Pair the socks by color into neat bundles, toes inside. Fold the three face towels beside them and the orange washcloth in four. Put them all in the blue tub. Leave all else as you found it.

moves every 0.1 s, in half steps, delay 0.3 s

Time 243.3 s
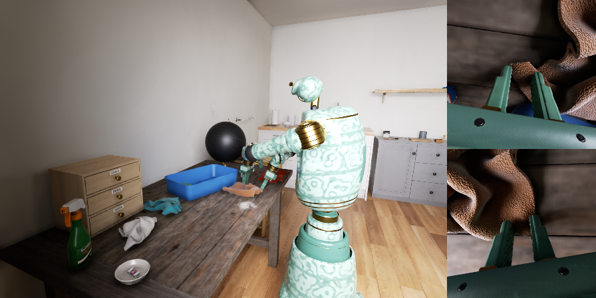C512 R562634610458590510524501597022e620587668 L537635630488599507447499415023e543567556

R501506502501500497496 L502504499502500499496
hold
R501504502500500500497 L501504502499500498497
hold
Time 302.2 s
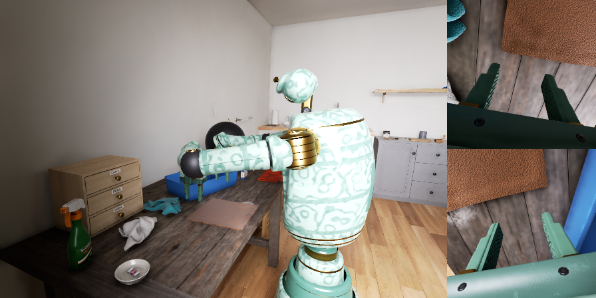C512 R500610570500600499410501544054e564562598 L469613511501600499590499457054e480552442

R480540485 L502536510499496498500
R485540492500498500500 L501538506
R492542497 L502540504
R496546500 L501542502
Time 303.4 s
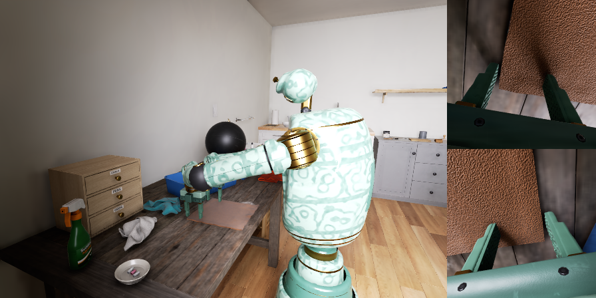C512 R491634565502600499409502541058e559574586 L468636515502600499591498459058e486565449

hold
hold
R502504499501500502496 L500504500500500500496
hold
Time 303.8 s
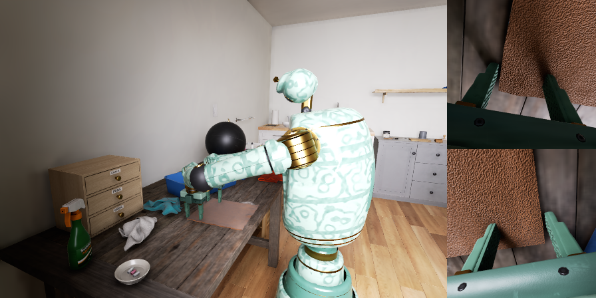C512 R491635565502600499409502541058e559575585 L468636515502600499591497459058e486565449

R500504500500500500496 L500502500501500502496
R500506500500500500496
hold
R501504502
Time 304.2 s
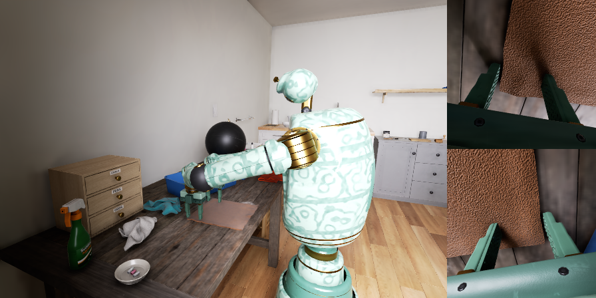C512 R491635565502600499409502541053e559575585 L468636515503600498591497459051e486565449

R501504502501500502496 L498504501500498500496
hold
R498506501501500502496 L500504500501500502496
hold
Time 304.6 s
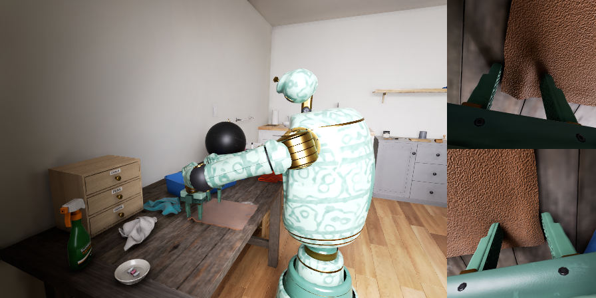C512 R491635565502600499409502541047e559575586 L468636515503600498591497459047e486565449

L497504499
R501506502
R501504502500500500496 L499504498500500500496
hold
R500506500503500501496 L497504499500500500496
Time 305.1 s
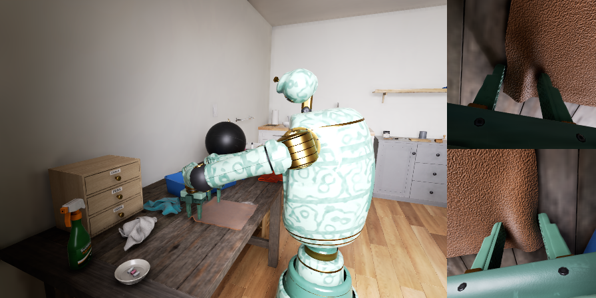C512 R491635565502600499409502541043e559575586 L468636515502600499591497459043e486565449

hold
hold
hold
R501506502500502500496 L498504501501500502496
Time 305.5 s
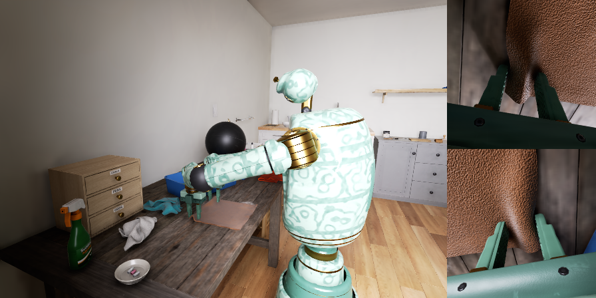C512 R491635565502600499409502541035e559575585 L468636515503600499591497459035e486565449

hold
R498506501501500502497 L499504498501500502496
hold
hold
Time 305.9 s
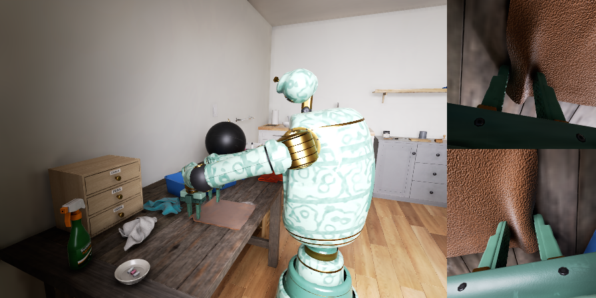C512 R491635565502600499409502541032e559575585 L468636515503600499591497459032e486565449

R501506502
R501506502500500500496 L498504501498500501496
hold
R501506502500500500496 L497504499500500500497
hold
